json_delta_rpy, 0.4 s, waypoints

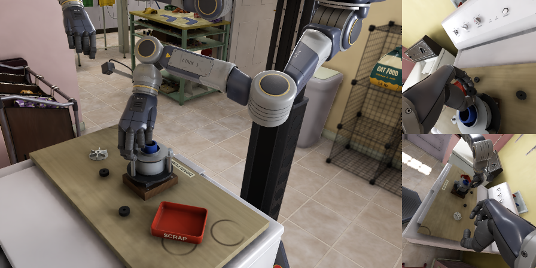R 480 -327 273, 0 0 -100, 22 98 0, 16, tips 17 25 107, 17 68 108, 6 43 74, -10 40 66, -22 39 60. L 556 1 142, 0 0 -100, -81 -59 0, 18, tips 15 -30 124, 24 -63 125, 6 -63 125, -10 -41 57, -22 -41 51. Base. Camera 913 550 567, -64 -59 -49, -71 70 7

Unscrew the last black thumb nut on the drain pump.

{"right": {"position": {"x": 0.1, "y": 0.8, "z": 0.2}, "thumb": {"thumb_x": 0.0, "thumb_y": -0.6, "thumb_z": 0.0}, "index": {"index_x": -0.5, "index_y": -0.6, "index_z": -0.2}, "middle": {"middle_x": -0.3, "middle_y": 0.1, "middle_z": 0.4}, "ring": {"ring_x": 0.2, "ring_y": 0.1, "ring_z": -0.4}, "little": {"little_x": 0.3, "little_y": -0.4, "little_z": 0.0}}, "left": {"position": {"x": 0.5, "y": 0.9, "z": 0.0}, "rotation": {"roll": 0.4, "pitch": -0.1, "yaw": 26.6}, "grip": 0.04, "thumb": {"thumb_x": 1.4, "thumb_y": -7.7, "thumb_z": -2.5}, "index": {"index_x": -0.5, "index_y": 3.6, "index_z": -1.4}, "middle": {"middle_x": -0.1, "middle_y": 3.8, "middle_z": -1.5}, "ring": {"ring_x": 0.1, "ring_y": -0.9, "ring_z": -0.9}, "little": {"little_x": 0.4, "little_y": 0.0, "little_z": -0.2}}, "base": {"forward": 0.4, "left": 0.4, "turn_left": 0.0}}
